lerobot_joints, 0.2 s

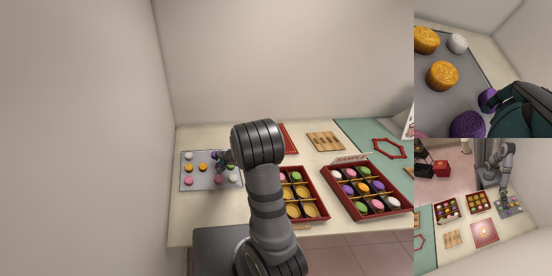R joints -20 31 -20 126 -57 -22 47, 472 51 37, 0 0 -100, 94 34 0, 35, tips 13 6 105, 12 72 106, 5 36 62. Torso joints 581. Base. Head -5 48. Camera 19 153 732, 67 -5 -74, -8 -100 0
{"j1.pos": -19.6, "j2.pos": 30.8, "j3.pos": -20.1, "j4.pos": 126.2, "j5.pos": -57.4, "j6.pos": -22.4, "j7.pos": 47.4, "grip.pos": 44, "thumb_x.pos": 12.6, "thumb_y.pos": 6.2, "thumb_z.pos": 104.5, "index_x.pos": 12.4, "index_y.pos": 72.3, "index_z.pos": 105.6, "middle_x.pos": 5.4, "middle_y.pos": 36.2, "middle_z.pos": 62.1, "t1.pos": 580.6, "forward.pos": 0.0, "left.pos": 0.0, "turn_left.pos": 0.0, "pan.pos": -4.6, "tilt.pos": 47.6}

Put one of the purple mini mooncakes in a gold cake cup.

{"j1.pos": -20.2, "j2.pos": 32.0, "j3.pos": -20.5, "j4.pos": 126.0, "j5.pos": -55.3, "j6.pos": -23.2, "j7.pos": 45.9, "grip.pos": 45, "thumb_x.pos": 12.7, "thumb_y.pos": 5.7, "thumb_z.pos": 104.5, "index_x.pos": 12.5, "index_y.pos": 72.5, "index_z.pos": 105.6, "middle_x.pos": 5.4, "middle_y.pos": 36.6, "middle_z.pos": 61.6, "t1.pos": 580.6, "forward.pos": 0.0, "left.pos": 0.0, "turn_left.pos": 0.0, "pan.pos": -4.7, "tilt.pos": 47.6}
